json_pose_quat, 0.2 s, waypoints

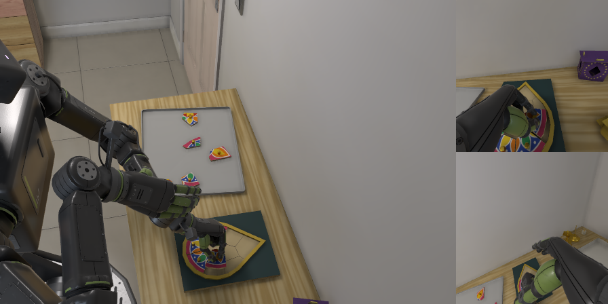R 387 -75 449, 33 66 -68, 87 -50 -6, 96, tips 15 -12 123, 21 106 124, 4 106 125, -13 107 122, -28 104 102. L 509 -48 63, 21 -40 -89, -88 -47 0, 0, tips 15 -35 124, 16 -55 126, 6 -45 65, -10 -42 58, -22 -41 52. Base. Camera 390 -673 1264, 12 63 -77, 99 -9 8
{"right": {"position": [0.387, -0.075, 0.449], "rotation": [0.224, -0.799, -0.450, -0.330], "gripper": 0.096, "thumb": [0.015, -0.012, 0.123], "index": [0.021, 0.106, 0.124], "middle": [0.004, 0.106, 0.125], "ring": [-0.013, 0.107, 0.122], "little": [-0.028, 0.104, 0.102]}, "left": {"position": [0.509, -0.048, 0.063], "rotation": [0.121, 0.833, -0.501, 0.202], "gripper": 0.000, "thumb": [0.015, -0.035, 0.124], "index": [0.016, -0.055, 0.126], "middle": [0.006, -0.045, 0.065], "ring": [-0.010, -0.042, 0.058], "little": [-0.022, -0.041, 0.052]}, "base": [0.000, 0.000, 0.000]}

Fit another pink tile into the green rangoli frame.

{"right": {"rotation": [0.223, -0.799, -0.450, -0.330]}, "left": {"position": [0.508, -0.054, 0.052], "rotation": [0.122, 0.832, -0.501, 0.203], "thumb": [0.016, -0.044, 0.122], "index": [0.017, -0.047, 0.123], "little": [-0.021, -0.040, 0.053]}}
